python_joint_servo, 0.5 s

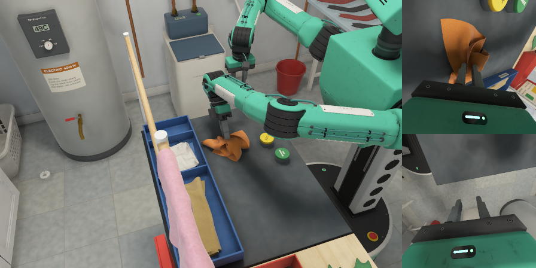R joints 118 76 -110 135 98 -90 -33, 401 -335 109, 4 0 -100, 100 1 4, 36. L joints 98 -18 -108 65 99 -110 -101, 532 -121 45, 0 58 -81, 0 81 58, 14. Torso joints 504. Base. Camera 828 675 923, -17 -68 -71, -96 29 -5
right.servo_j([2.065, 1.325, -1.924, 2.352, 1.707, -1.564, -0.571])
right.gripper.move(0.036)
left.servo_j([1.704, -0.310, -1.886, 1.128, 1.729, -1.917, -1.768])
left.gripper.move(0.014)
torso.move(0.504)
base.move(0.000, 0.000, 0.000)

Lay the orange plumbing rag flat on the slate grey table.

left.servo_j([1.708, -0.304, -1.882, 1.138, 1.731, -1.921, -1.765])
left.gripper.move(0.007)
